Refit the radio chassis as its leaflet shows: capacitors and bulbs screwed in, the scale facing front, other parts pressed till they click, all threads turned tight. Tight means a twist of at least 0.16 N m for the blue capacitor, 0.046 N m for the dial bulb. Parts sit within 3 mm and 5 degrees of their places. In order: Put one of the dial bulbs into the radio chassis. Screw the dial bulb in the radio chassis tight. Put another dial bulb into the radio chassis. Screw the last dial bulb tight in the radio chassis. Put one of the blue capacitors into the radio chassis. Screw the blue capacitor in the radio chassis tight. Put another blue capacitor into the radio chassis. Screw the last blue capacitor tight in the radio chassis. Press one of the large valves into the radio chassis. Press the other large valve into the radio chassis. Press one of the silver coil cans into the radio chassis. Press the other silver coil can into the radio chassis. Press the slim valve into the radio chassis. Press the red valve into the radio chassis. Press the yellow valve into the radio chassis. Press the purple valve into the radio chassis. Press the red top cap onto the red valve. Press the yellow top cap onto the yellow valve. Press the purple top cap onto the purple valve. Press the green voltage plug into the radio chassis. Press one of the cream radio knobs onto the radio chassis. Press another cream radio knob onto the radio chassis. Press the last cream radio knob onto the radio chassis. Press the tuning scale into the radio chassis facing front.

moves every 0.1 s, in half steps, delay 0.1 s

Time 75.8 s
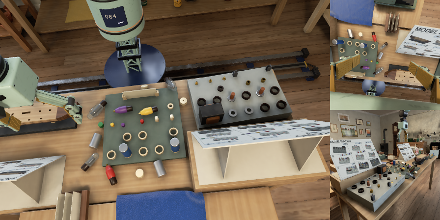C562 R400645319500600500400500491176e405491414

hold
B500501504
B500505513
B500511525
B500517538
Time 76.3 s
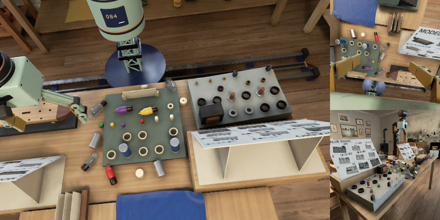C562 R407645319501600500401501488176e408491414

B501521550
B502525559
B503529566
B505531571
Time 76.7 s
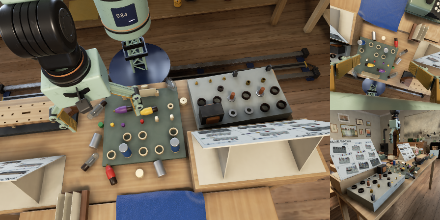C562 R450645321500600500404500472176e433491416

B507532575
B508532576
B510530574
B512528570
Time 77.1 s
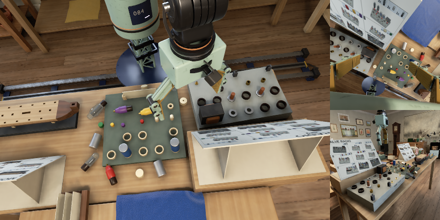C562 R504645333499600500411499454176e473491423

B512525565
B511521557
B510517547
B508512536
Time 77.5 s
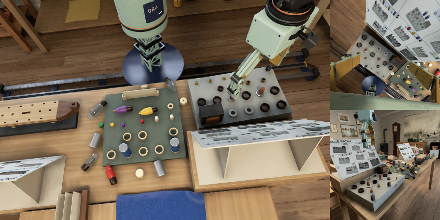C562 R559645354498600500423498436176e507491434

B505508524
B502503511
hold
hold
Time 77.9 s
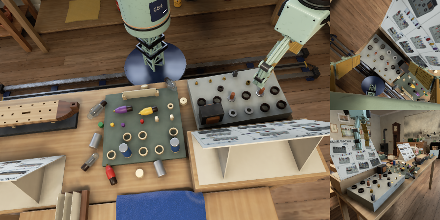C562 R574645361499600499427499431176e519491440

hold
hold
hold
hold
R491496497500500500460
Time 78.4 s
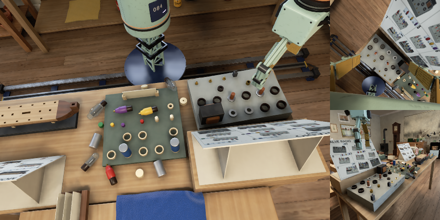C562 R573645361500600500427500432176e518491440

R481492495500500500460
R460488490500498500460
R441488483500496500460
R418488479500496500460
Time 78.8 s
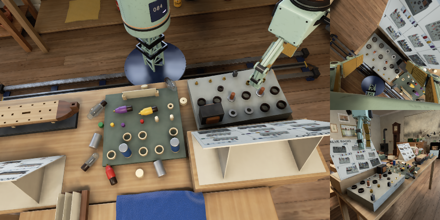C562 R569644360500600500428500431153e516490440

R397490478500496500460
R385492480500496500460
R379496481500496502460
R376500485500496502460
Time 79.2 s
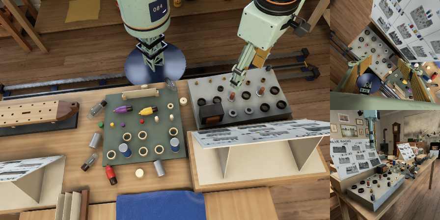C562 R547641355501600500430500429095e503485439

R375504490500496502460
R373508494501494504460
R376516499501494504500
R381528503501496504500
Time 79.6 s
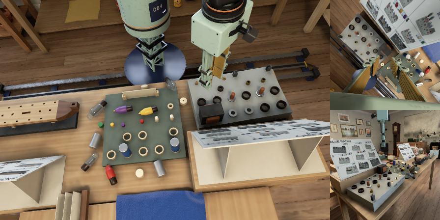C562 R520642353502600500433501426038e488481438

R386534508501496504500
R406546509
R431554509499498504500
R459556507
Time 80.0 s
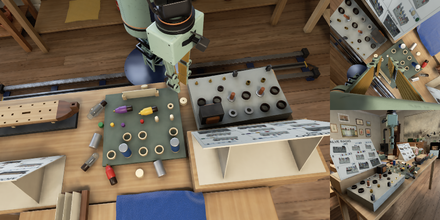C562 R496650354502600500435502424027e476481435

R478552503501498506500
R494538501
R500524500
R500510502
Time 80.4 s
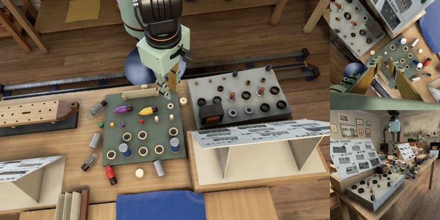C562 R490660355501600501436501423027e475485429

R502504500498500500500
hold
hold
R500500500
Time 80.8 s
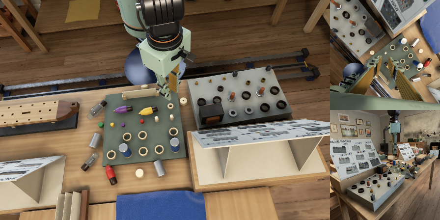C562 R490662355500600500436500423027e475486428

hold
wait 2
R500502500
R500512500e500512500
R500526500e500528500
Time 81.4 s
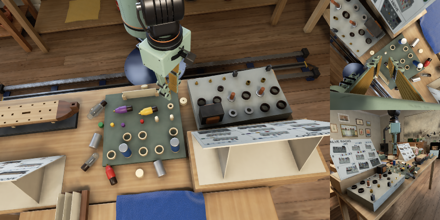C562 R490662355500600500436500423027e475486428

R500540500e500540500
R500548500e501546496
R500550500e501546494
R500546498e501542496
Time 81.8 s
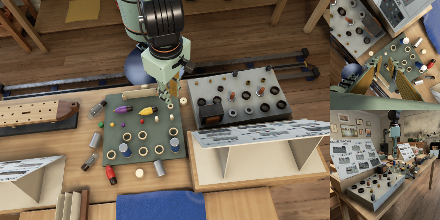C562 R490672355500600500436500423027e476493428

R500540500e500540500
R500540500e500540502
R500540500e500540502
R500538500e500540502
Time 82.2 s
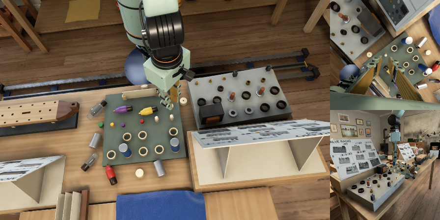C562 R490681355500600500436500423027e476503427

R500540500e500540500
R500540500e500540500
R500538500e500540502
R500540500e500542500
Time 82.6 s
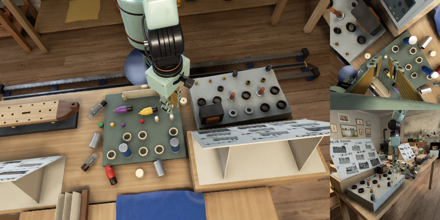C562 R490690355500600500436500423027e476511427

R500540500e500540500
R500532500e499536506
R500514500e499522508
hold
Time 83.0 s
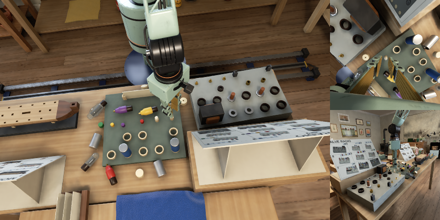C562 R490697355500600500436500423027e475520428

hold
hold
hold
hold
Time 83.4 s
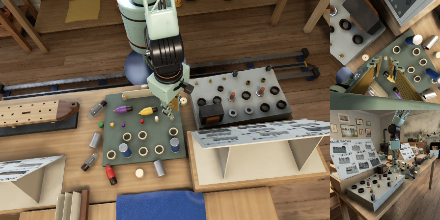C562 R490697355500600500436500423027e475521428

R498506500
R496512501
R496522499
R493530497
R496536499
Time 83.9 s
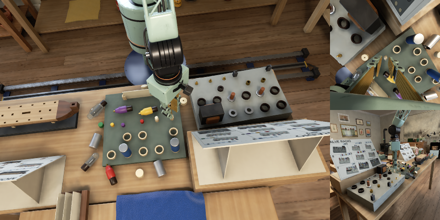C562 R489700355500600500436500423027e475522427

R498534500
R500524500
R500514500
hold
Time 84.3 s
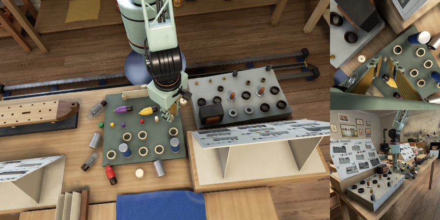C562 R488706355500600500436500423027e476526422

hold
hold
R500502500500500500473
hold
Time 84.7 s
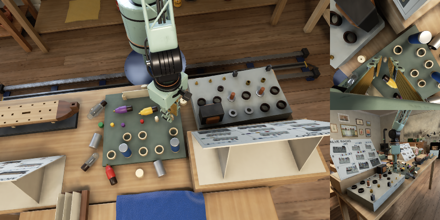C562 R488707355500600500436500423027e476526422

hold
hold
hold
hold
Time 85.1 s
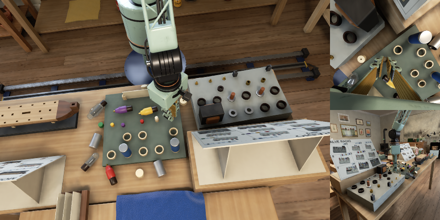C562 R488707355500600500436500423012e476526422

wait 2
R500488500
R500476500
R500454500
R504436499500498500500
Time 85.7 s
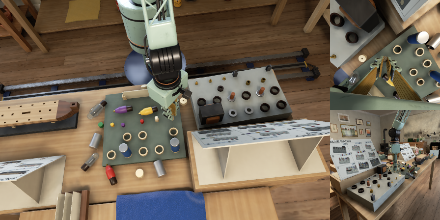C562 R488704355500600500436500423012e475525424

R516416501502488500500
R535410503502474502500
R558412505502456502500
R578422508502440500500
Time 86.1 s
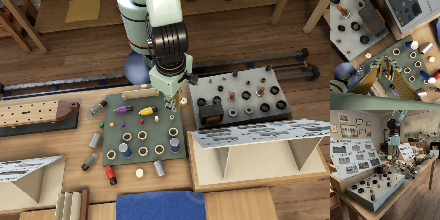C562 R494685355500600499448499415012e476516434

R589440510502432500500
R591456514502432500500
R592468516502432498500
R590474520502432498500
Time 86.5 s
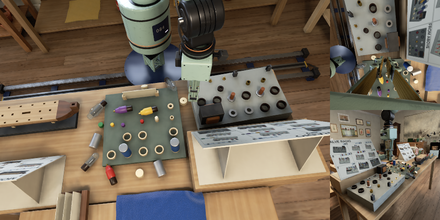C562 R513673358499600500495500400012e484512443

R589482522502432498500
R589486524502430498500
R587492525502432498500
R588494529501432496500
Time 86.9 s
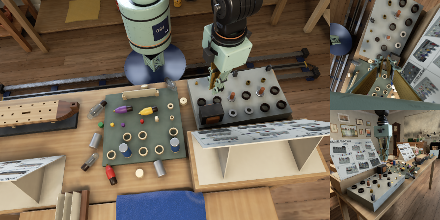C562 R532669363498600500547500411012e493511447

R588500533501432496500
R587502535502432498500
R585506535502432498500
R583508537502434498500
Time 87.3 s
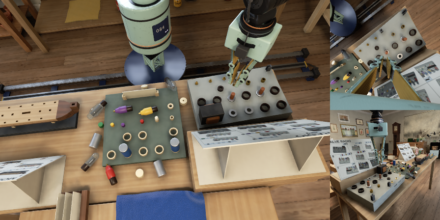C562 R551669370498600500585501447012e502512450

R584512541501434496500
R584518543501432496500
R580524546502432498500
R579530548502436498500
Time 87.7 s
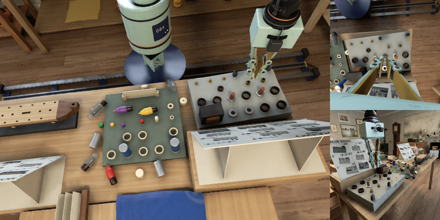C562 R569672379499600500600501496012e512515453

R570534546501442496500
R559538539501450496500
R545542531501460496500
R534542525502468498500
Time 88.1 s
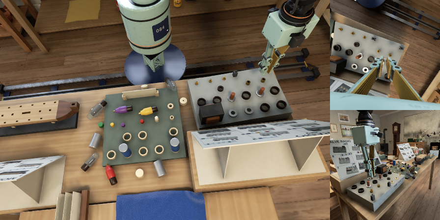C562 R583678388499600500594501534012e523518455

R521542517502480498500
R514542510500490498500
R505534503500496498500
R500522502500498498500
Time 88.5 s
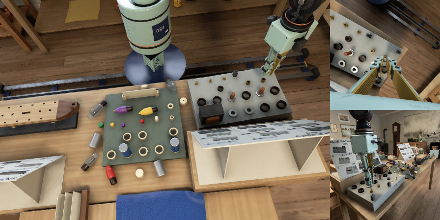C562 R588688392499600500587501550012e529523454

R498510500
R500502500
hold
hold
hold
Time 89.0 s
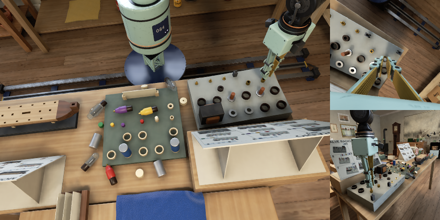C562 R588690392500600500586500550012e530524453

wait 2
R500502500
R500506498
R500510498
R500510498
R500508500
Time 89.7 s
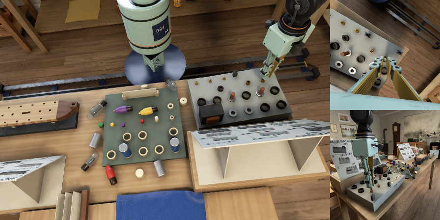C562 R588692391500600500587500550012e530524452

R500506500
R500506500
R500508500
R500508500
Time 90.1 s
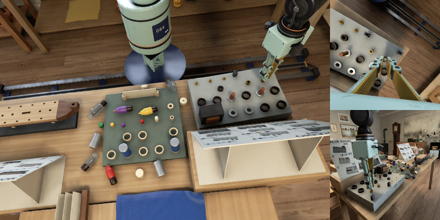C562 R588693391500600500587500550012e531525452

R500508500
R500506500
R500500500
hold
